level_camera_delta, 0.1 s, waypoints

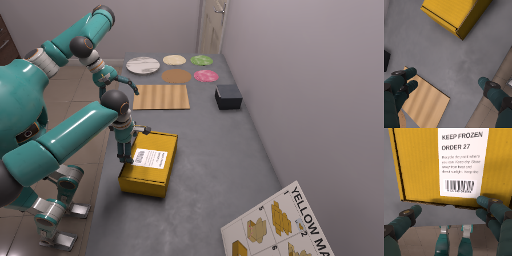R -166 622 535, 4 98 21, -6 21 -97, 89, tips 0 -52 145, 12 54 146, -12 54 146. L -231 579 743, 49 87 -3, -79 43 -43, 100, tips 0 59 146, 12 -58 146, -12 -58 147. Base. Camera 1537, 5 69 72, 100 -8 0

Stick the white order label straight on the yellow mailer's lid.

R500483500500500500498t500500500i500497500m500498500 L500500500500500500501t500500500i500500501m500500500 B500500500
